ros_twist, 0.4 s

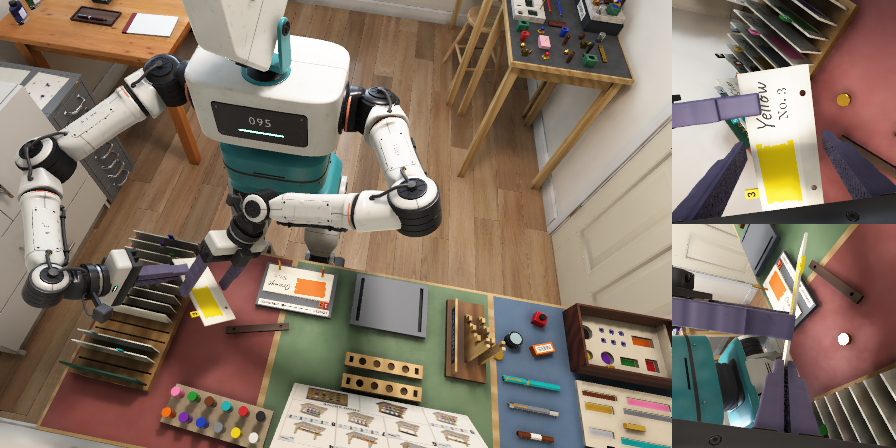R 416 -136 191, -52 57 -64, 43 -47 -77, 2. L 436 -76 179, 44 -47 -77, -52 56 -64, 93. Base. Camera 743 226 1032, -53 -4 -85, -16 99 5

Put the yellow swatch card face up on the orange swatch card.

right_twist: {linear: {x: 0.000, y: 0.000, z: 0.000}, angular: {x: 0.00, y: 0.00, z: 0.00}}
right_gripper: {position: 0.020}
left_twist: {linear: {x: 0.000, y: 0.000, z: 0.000}, angular: {x: 0.00, y: 0.01, z: -0.01}}
left_gripper: {position: 0.069}
cmd_vel: {linear: {x: 0.000, y: 0.000}, angular: {z: 0.000}}
